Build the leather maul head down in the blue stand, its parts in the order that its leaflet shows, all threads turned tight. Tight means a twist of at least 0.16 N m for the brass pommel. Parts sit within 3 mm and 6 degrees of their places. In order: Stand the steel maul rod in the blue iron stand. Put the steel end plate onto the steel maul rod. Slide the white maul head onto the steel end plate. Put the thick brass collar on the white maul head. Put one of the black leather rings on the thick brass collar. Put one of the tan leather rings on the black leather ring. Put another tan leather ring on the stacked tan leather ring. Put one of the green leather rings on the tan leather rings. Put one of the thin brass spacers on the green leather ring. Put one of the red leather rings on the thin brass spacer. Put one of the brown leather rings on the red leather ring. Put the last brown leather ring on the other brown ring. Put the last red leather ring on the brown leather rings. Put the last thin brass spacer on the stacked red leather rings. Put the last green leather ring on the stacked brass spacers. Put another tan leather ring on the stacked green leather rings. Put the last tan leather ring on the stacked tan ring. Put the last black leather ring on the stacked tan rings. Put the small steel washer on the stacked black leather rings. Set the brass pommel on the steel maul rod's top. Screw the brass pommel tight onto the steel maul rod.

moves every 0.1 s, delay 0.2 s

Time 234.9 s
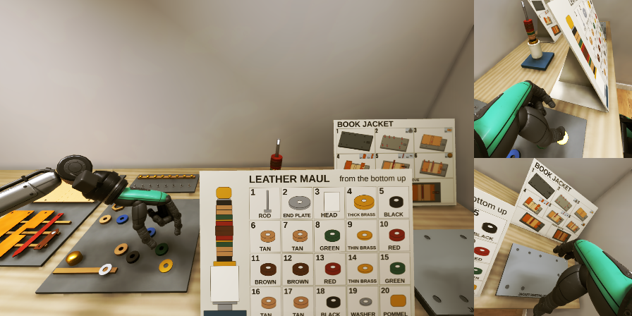C530 R609554299499600500533500595096t515488623i521606624m504606625r487607622l472604602e622534198 L457590321528588463421499439025t515481625i515426626m506456575r490460566l479461560e376556257

L494519495500509500500
L494521495500509499500
L495521495500507499500
L496521496500505500500
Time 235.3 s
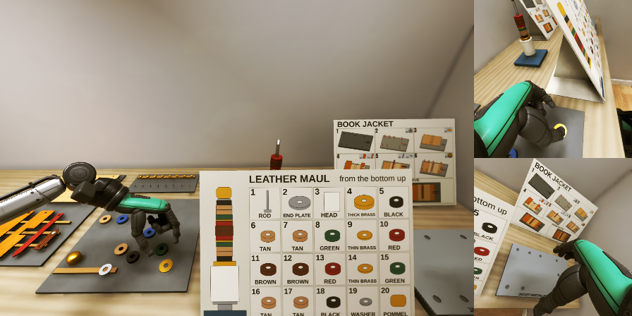C530 R609554299499600500532500595096t515488623i521606624m504606625r487607622l472604602e622534198 L455596320525588460415500447025t515481625i515426626m506456575r490460566l479461560e376557257

L497520498
L499516499
L500509500
hold
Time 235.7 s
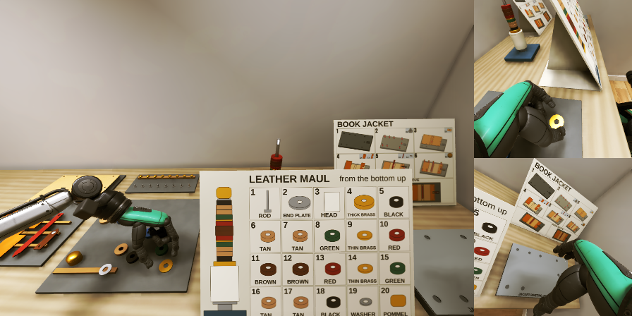C530 R609554299499600500533500595096t515488623i521606624m504606625r487607622l472604602e622534198 L453605318523588459412500452025t515481625i515426626m506456575r490460566l479461560e377560257

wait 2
L500500500
L500503500500501500500
L500505500
L501505500
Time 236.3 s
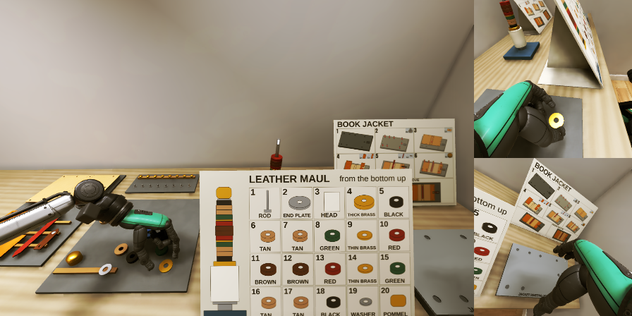C530 R609554299499600500532500595096t515488623i521606624m504606625r487607622l472604602e622534198 L453607319522588459412500452025t515481625i515426626m506456575r490460566l479461560e377561257

L501505500
L500505500
L500505500
L500504500
